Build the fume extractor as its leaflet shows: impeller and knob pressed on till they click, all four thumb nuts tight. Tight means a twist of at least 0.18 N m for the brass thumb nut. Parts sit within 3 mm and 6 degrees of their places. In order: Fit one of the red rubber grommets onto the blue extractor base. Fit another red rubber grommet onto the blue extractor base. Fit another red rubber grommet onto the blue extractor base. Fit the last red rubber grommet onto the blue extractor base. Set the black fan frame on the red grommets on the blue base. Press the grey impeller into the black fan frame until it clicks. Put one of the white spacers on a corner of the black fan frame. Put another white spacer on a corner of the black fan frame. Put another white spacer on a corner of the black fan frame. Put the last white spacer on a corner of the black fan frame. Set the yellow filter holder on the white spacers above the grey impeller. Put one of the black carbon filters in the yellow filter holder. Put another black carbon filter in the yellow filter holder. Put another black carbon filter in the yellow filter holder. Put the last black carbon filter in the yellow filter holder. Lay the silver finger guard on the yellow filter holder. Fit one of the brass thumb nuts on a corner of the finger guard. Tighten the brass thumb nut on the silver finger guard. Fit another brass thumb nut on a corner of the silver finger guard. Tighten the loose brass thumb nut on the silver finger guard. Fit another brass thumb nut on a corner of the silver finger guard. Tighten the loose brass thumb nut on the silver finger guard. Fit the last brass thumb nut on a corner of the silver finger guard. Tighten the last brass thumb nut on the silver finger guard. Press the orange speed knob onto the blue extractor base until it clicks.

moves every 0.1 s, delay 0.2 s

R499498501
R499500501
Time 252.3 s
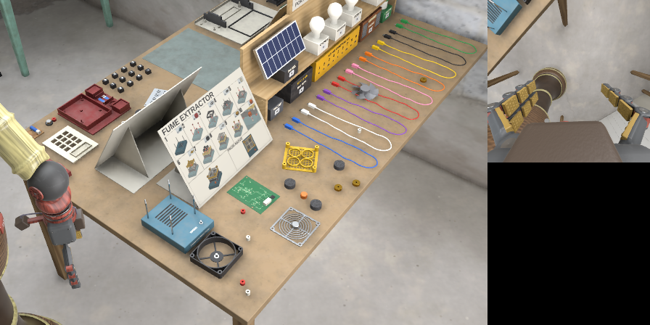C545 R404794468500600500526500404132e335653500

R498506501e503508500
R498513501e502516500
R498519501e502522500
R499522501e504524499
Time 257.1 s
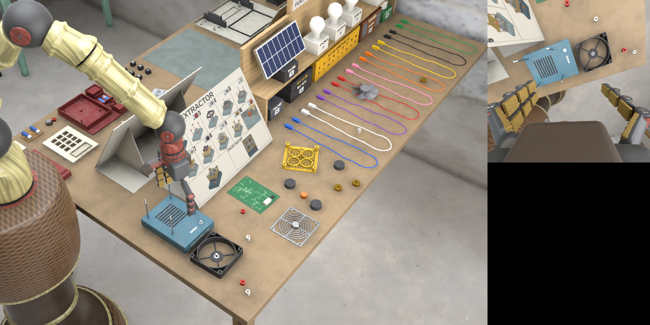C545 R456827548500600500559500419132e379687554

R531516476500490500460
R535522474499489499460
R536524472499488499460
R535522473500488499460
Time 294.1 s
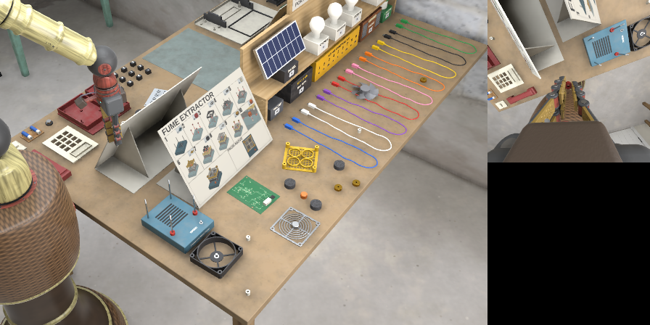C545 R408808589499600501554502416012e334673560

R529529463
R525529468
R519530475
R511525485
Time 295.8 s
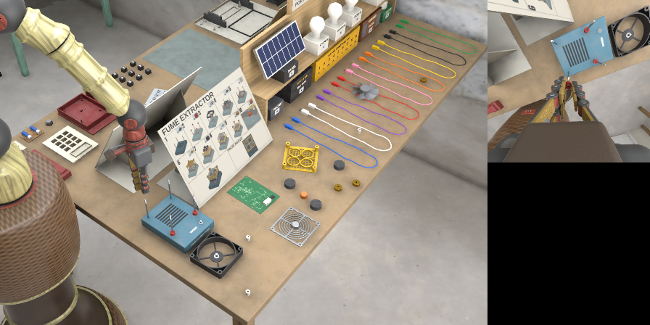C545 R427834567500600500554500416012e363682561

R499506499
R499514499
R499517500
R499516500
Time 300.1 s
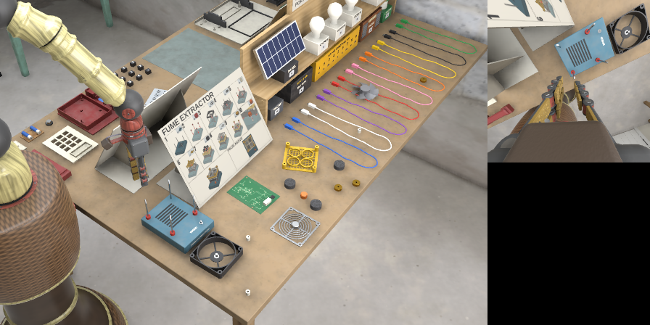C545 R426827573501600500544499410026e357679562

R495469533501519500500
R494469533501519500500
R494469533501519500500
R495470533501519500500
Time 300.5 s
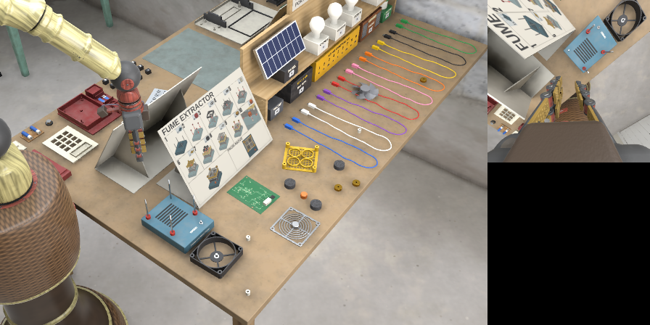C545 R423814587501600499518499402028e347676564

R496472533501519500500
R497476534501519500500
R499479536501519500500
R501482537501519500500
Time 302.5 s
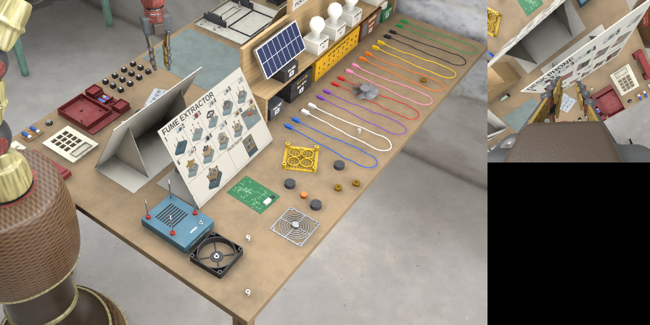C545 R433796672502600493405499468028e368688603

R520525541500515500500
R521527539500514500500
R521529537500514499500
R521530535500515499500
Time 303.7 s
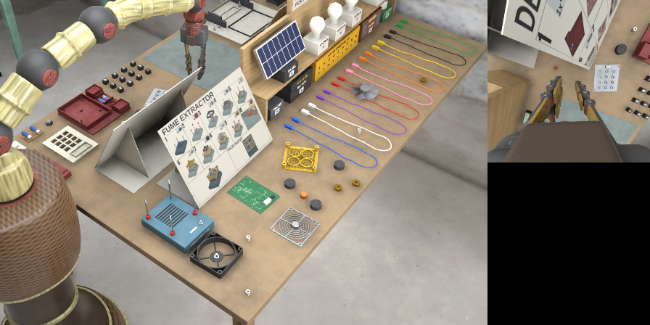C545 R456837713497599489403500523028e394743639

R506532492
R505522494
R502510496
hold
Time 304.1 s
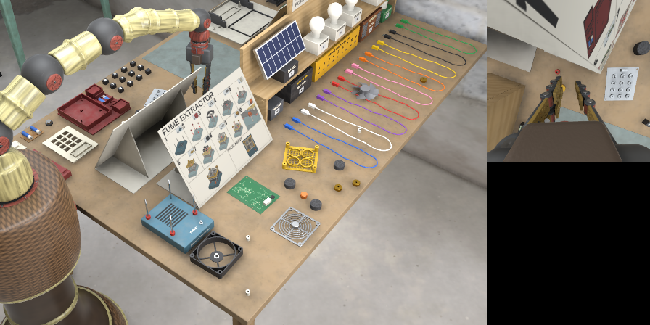C545 R460854710497599489403500523028e398752640

hold
hold
hold
R499498497
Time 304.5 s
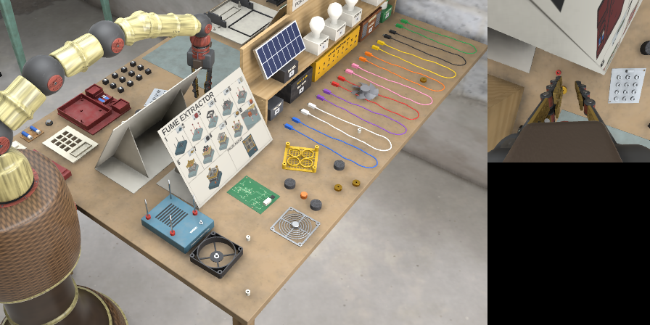C545 R461857710498599490403500522028e398754639

hold
R499497497
R499498497
hold
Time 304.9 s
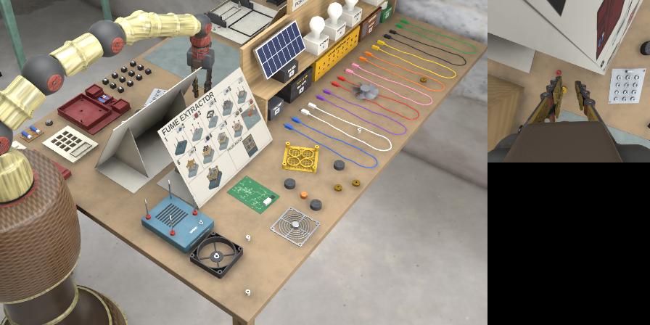C545 R461857709498599490403500522028e398753639

hold
R503503494
R506508491
R509512489
R510511489
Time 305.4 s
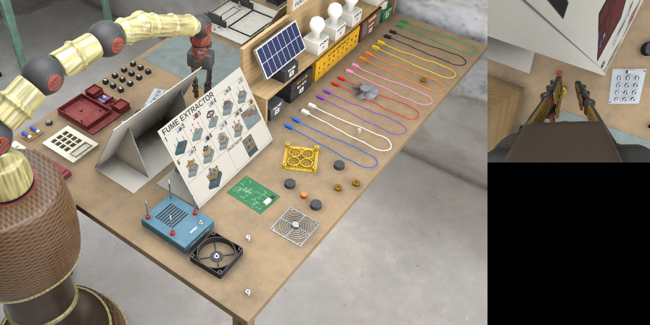C545 R461858709498599490403500522028e398753639

R509510489
R507509490
R504505493
hold
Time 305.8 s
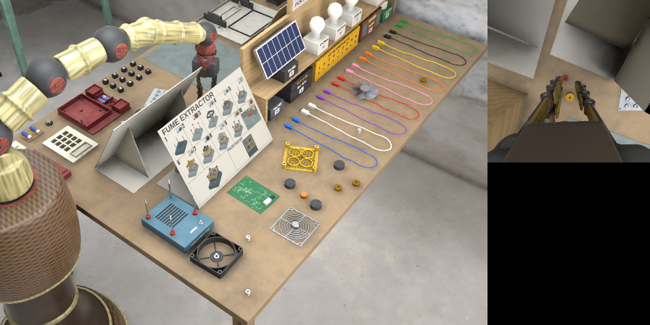C545 R466864705497599490403500522028e401757638

hold
hold
R499504497
R499510496
R499515496
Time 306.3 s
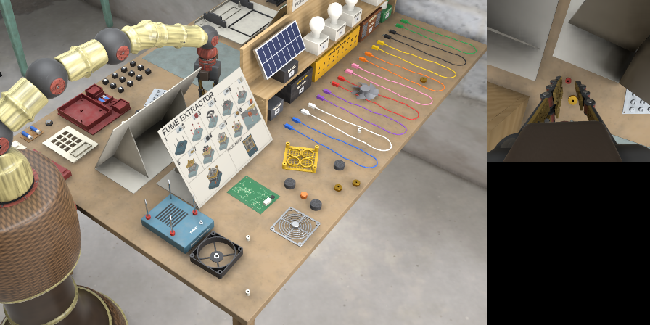C545 R467866703498599490403500522028e402758637

R499514498
R499511498
R499505498
R499501498
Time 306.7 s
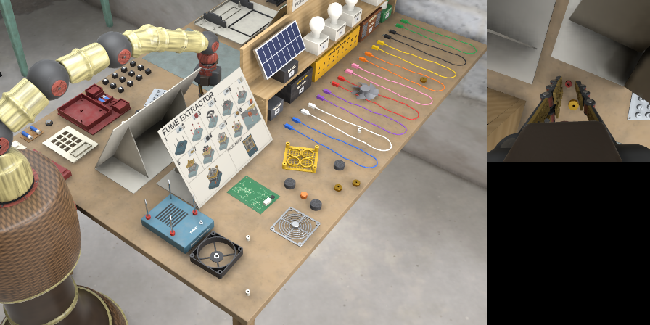C545 R467872703497599490403500522028e403762637

hold
hold
R499498498500500500472
hold
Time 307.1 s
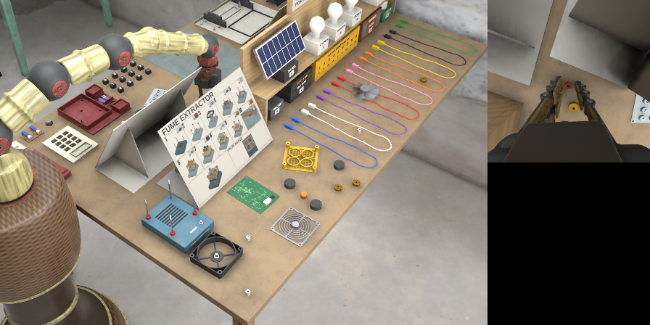C545 R467874703498599490403500522028e403764638

hold
hold
hold
hold
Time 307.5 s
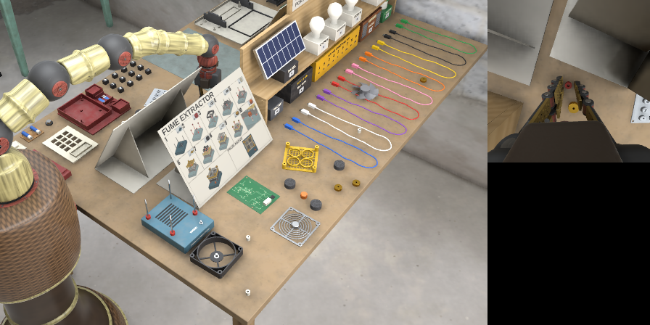C545 R467874703498599490403500522021e403764638

hold
hold
hold
hold
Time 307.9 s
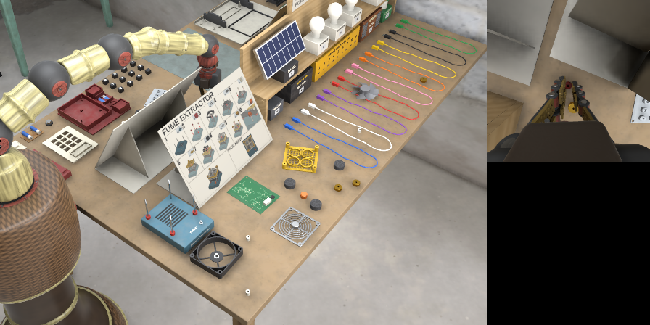C545 R467874703498599490403500522013e403764638

R499488499
R499478500
R499470501
R497469501
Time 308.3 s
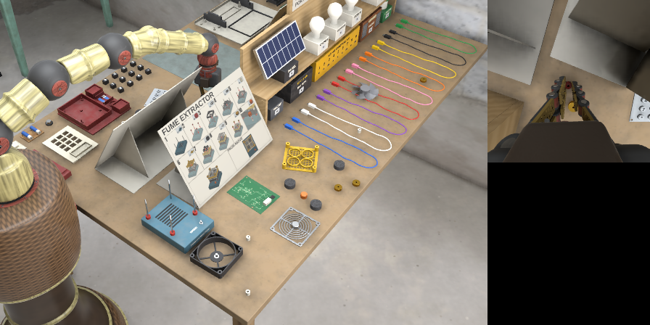C545 R467873703498599490403500522012e402763638

R494466504
R490463507
R486460509
R484458510
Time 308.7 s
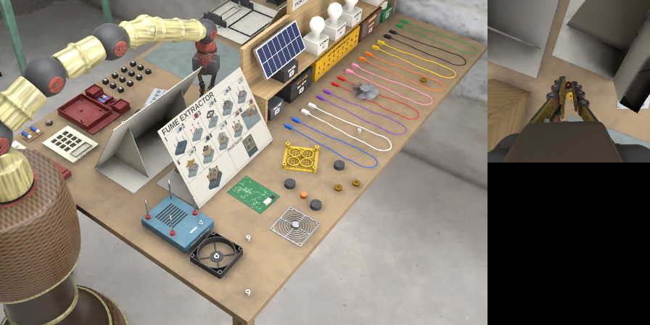C545 R466858705498599490403500522012e401754637

R485456509
R486455507
R487453503500501501500
R487449500500502500500
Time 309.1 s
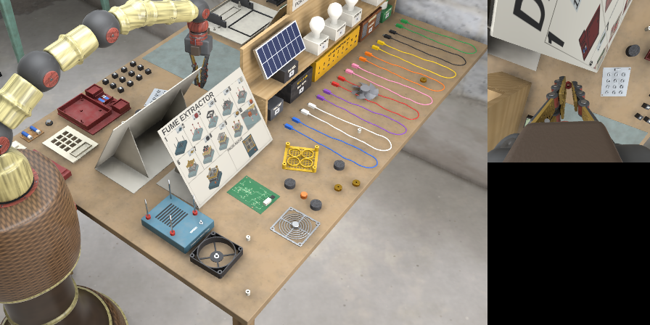C545 R459840710498599490403501522012e396744638

R489446495501502500500
R490444491501502500500
R491445485
R491449478500503501500
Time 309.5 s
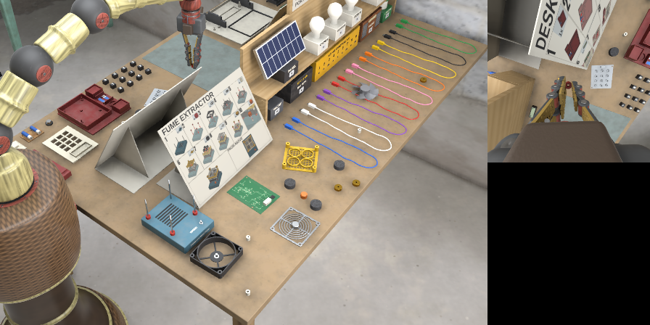C545 R454819710498600491403501525012e391730635

R490457467500504500500
R490465457501505500500
R490475449501506500500
R490484445501506500500
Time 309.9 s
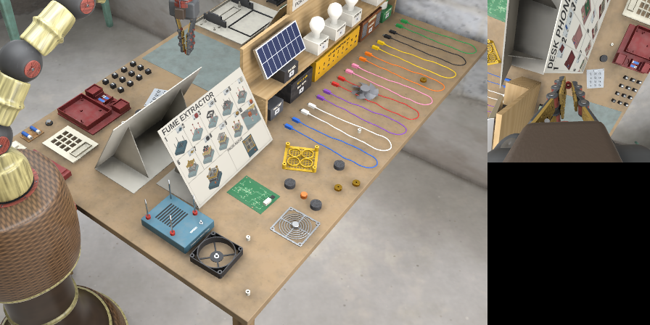C545 R450799699498600492404501529012e385713626

R490491444501506500500
R491492445501506500500
R491492445500506500500
R491491444500505500500
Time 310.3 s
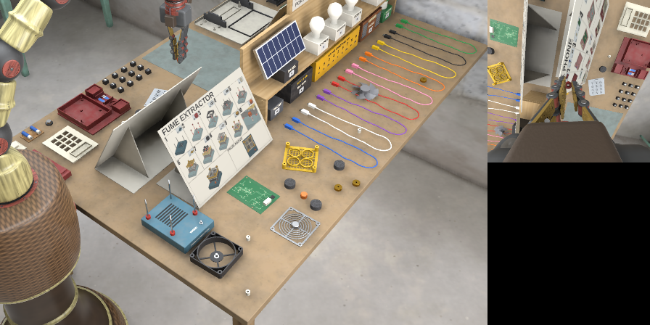C545 R447794679499600495407500537012e377695609

R491492443500505500500
R492493443501506500500
R494495444501506500500
R495497443500505500500
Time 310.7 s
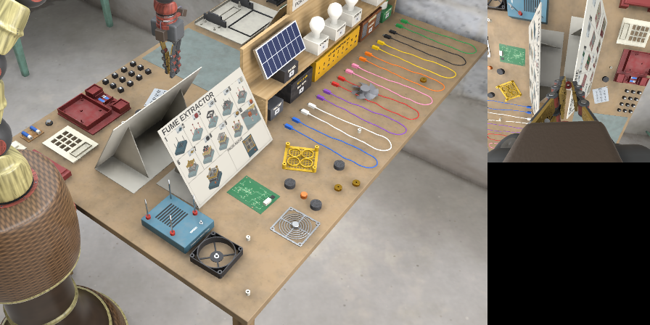C545 R443791656499600497410500544012e369684593

R497499443500506500500
R499500444500506499500
R500503443499506500500
R502504443499506500500
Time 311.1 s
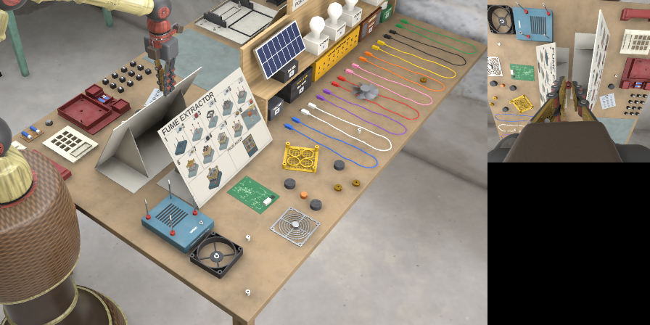C545 R441790628499600500415499553012e361678579

R503506444500506500500
R504507445500506499500
R503512445499507499500
R503518449499507499500
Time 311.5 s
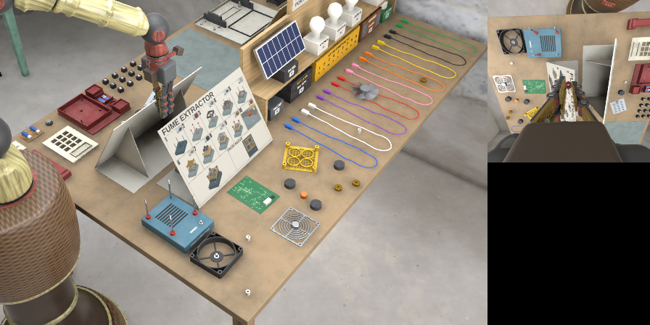C545 R442793605499600501420499560012e356676570

R502532463499505500500
R501544478
R500551492
R498552501
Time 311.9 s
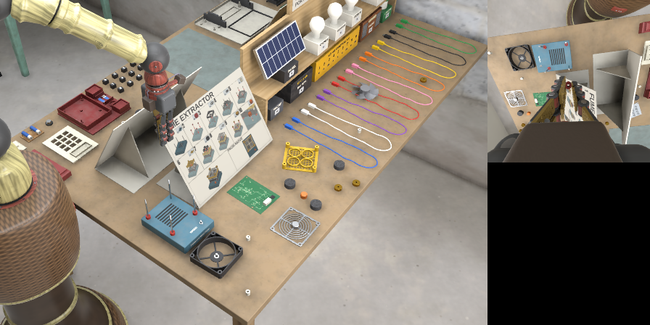C545 R443804586499600501426499567012e357677565

R497547505
R497540505
R497530504
R498521503
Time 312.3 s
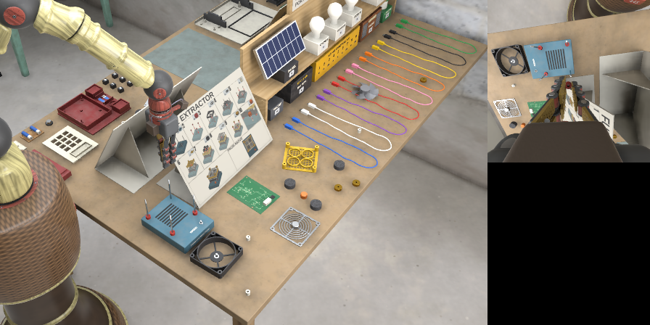C545 R443825586499600500426499567012e369683567

R499510502
hold
hold
hold
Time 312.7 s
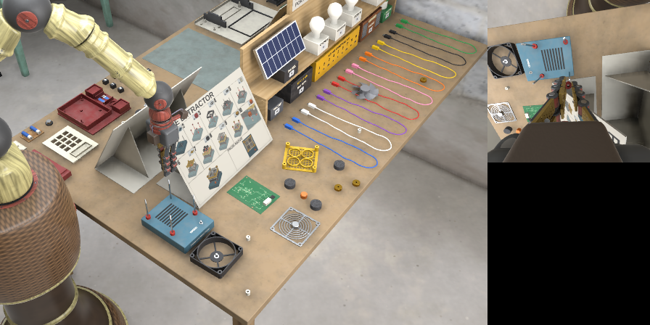C545 R443833587500600500426500567012e374687569

hold
hold
hold
R499499501
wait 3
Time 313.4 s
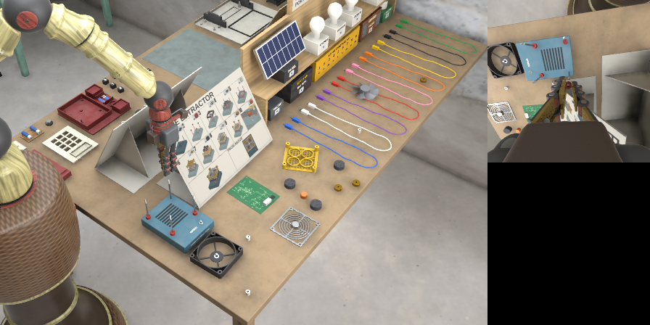C545 R443833588500600500426500567012e374687569

R498506500
R498513501499500501500
R498517501
R499516501499500501500
R499513500499500500500
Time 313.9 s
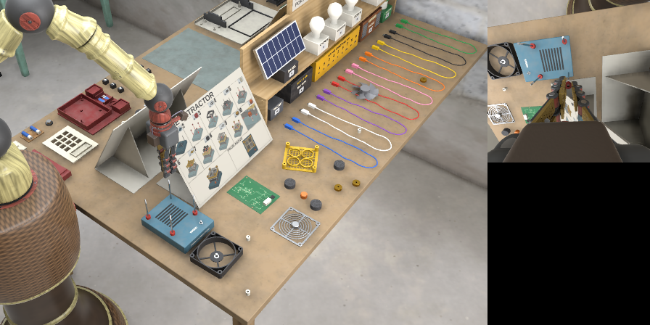C545 R442837588499600499426500567012e377689570

R499508499
R498506499
R498505499
R499503500
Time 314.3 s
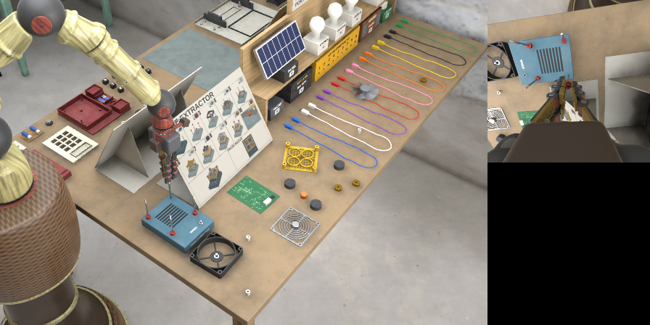C545 R443843588498600498426500567012e381692572

hold
hold
hold
hold
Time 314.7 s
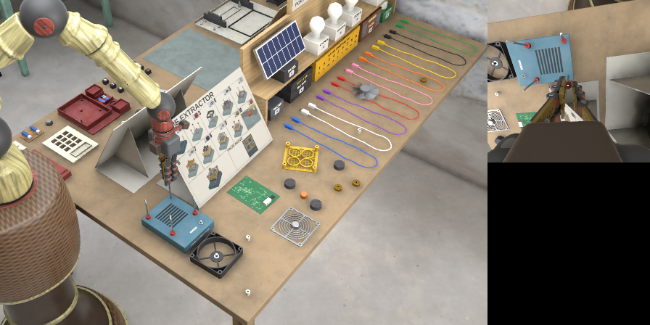C545 R442845588498600498426500567012e382693572

hold
R499509500
R499521500
R499528500
R499528500
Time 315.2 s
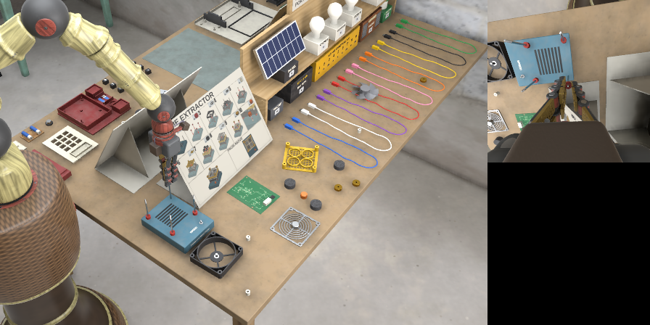C545 R443848588498600498426500567012e383693572

R499527500
R499525500
R499519500
R499511500
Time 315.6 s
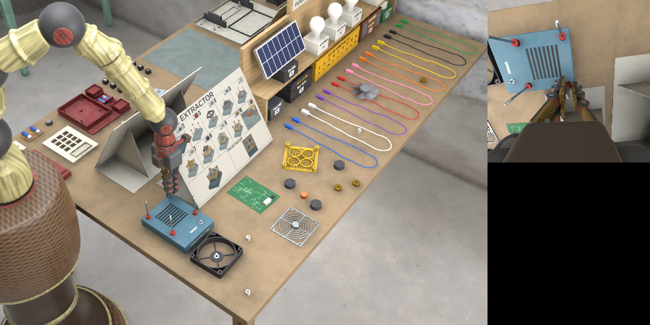C545 R443861588498600498426500567012e391701574

R499504500
hold
hold
R499499500500500500511
hold
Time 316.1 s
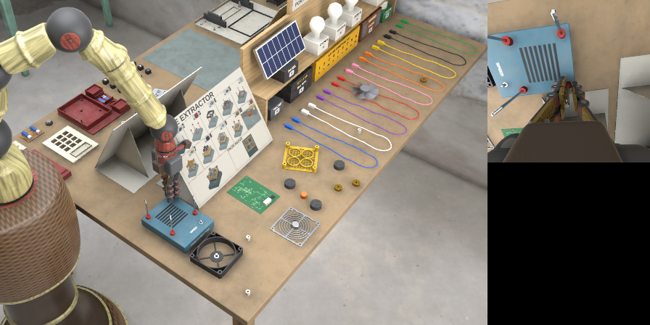C545 R443865588498600498426500567012e394705575

hold
hold
hold
hold
hold
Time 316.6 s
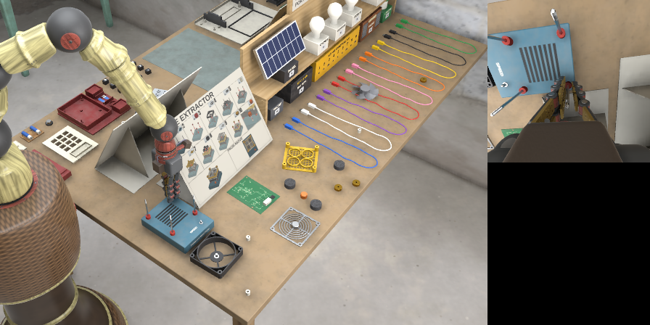C545 R443865588498600498426500567016e394705575

hold
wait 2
R499489499
R499477499
R499463500
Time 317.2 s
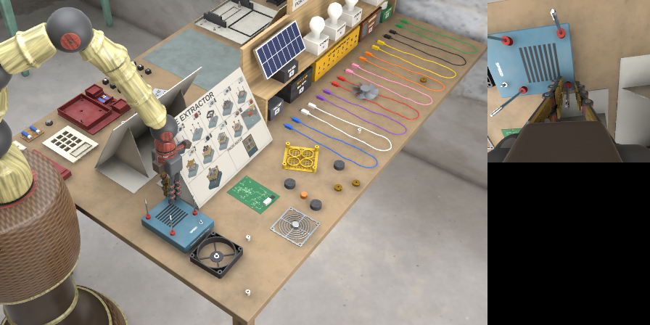C545 R443865588498600498426500567023e394705575

R499455500
R500449499
R502450497500499501540
R504463492500495501540
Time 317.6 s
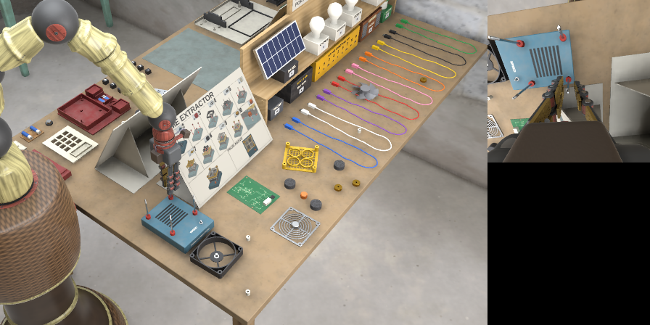C545 R443854588499600498426500567023e386696573

R507479488500490501540
R511491485500485501540
R513496483500482500540
R513499480500481500540
